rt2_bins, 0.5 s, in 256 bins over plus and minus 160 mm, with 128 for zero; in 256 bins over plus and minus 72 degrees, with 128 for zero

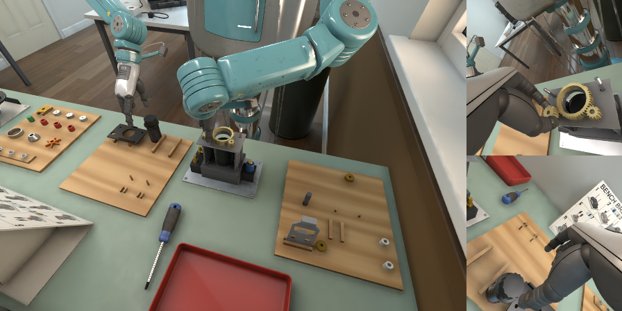R 440 -139 144, 0 0 -100, 95 31 0, 57, tips 15 -2 124, 15 96 125, 6 44 74. L 442 109 175, -1 0 -100, 67 74 0, 7, tips 15 -31 124, 16 -62 126, 7 -44 67. Base. Camera 785 376 567, -59 -33 -74, -49 87 1

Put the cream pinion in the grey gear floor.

0 128 128 128 128 128 128 103 128 128 128 128 128 128 128 128 128 128 128 123 128 128 128 255 128 128 128 128 128 128 128 128 128 128 128 128
